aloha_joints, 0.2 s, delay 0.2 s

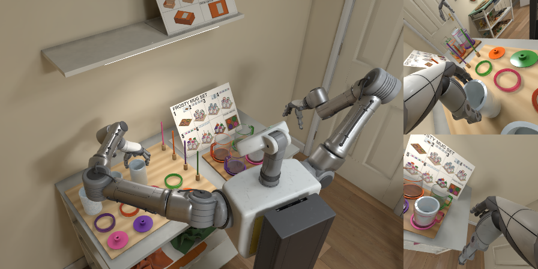R joints -3 145 -32 131 43 -2 90, 489 -464 270, 0 0 -100, 100 0 0, 104, tips 9 -10 133, 25 112 135, 7 113 135, -11 113 131. L joints 70 67 -67 84 126 -71 -71, 648 320 135, 0 0 -100, 8 100 0, 79, tips 11 -3 134, 25 -97 135, 7 -97 135, -11 -44 71. Torso joints 694. Base. Camera -547 536 1320, 69 -33 -64, -42 -91 1
[1.213, 1.176, -1.174, 1.472, 2.194, -1.245, -1.235, 0.76, 0.011, -0.003, 0.134, 0.025, -0.097, 0.135, 0.007, -0.097, 0.135, -0.011, -0.044, 0.071, -0.055, 2.539, -0.551, 2.287, 0.758, -0.036, 1.579, 1.00, 0.009, -0.010, 0.133, 0.025, 0.112, 0.135, 0.007, 0.113, 0.135, -0.011, 0.113, 0.131, 0.694, 0.000, 0.000, 0.000]

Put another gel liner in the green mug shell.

[1.215, 1.177, -1.173, 1.471, 2.194, -1.247, -1.234, 0.58, 0.013, -0.033, 0.132, 0.024, -0.083, 0.135, 0.007, -0.082, 0.133, -0.011, -0.044, 0.066, -0.055, 2.539, -0.551, 2.287, 0.758, -0.036, 1.579, 1.00, 0.009, -0.010, 0.133, 0.025, 0.112, 0.135, 0.007, 0.113, 0.135, -0.011, 0.113, 0.131, 0.694, 0.000, 0.000, 0.000]
